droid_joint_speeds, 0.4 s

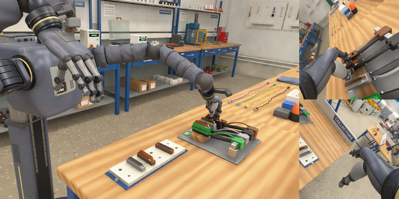R joints 121 70 -77 118 -88 98 -133, 433 -305 1225, 0 0 -100, 100 0 0, 96, tips 15 -12 123, 21 106 124, 4 106 125, -13 107 122, -28 104 102. L joints 103 28 -123 62 75 -80 107, 686 339 960, 1 2 -100, -34 -94 -2, 14, tips 15 -32 124, 24 -61 125, 8 -61 125, -10 -43 56, -22 -42 51. Torso joints 681. Base. Camera 765 -707 1392, -34 88 -34, 92 38 6

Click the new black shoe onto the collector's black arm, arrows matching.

[0.01, 0.01, 0.01, 0.00, 0.01, 0.01, 0.00, 0.00, 0.000, 0.000, 0.000, 0.000, 0.000, 0.000, 0.000, 0.000, 0.000, 0.000, 0.000, 0.000, 0.000, 0.000, 0.000, 0.03, 0.01, 0.02, 0.03, 0.00, -0.03, 0.00, 1.00, 0.000, 0.000, 0.000, 0.000, 0.000, 0.000, 0.000, 0.000, 0.000, 0.000, 0.000, 0.000, 0.000, 0.000, 0.000, -0.001, 0.000, 0.000, 0.000]
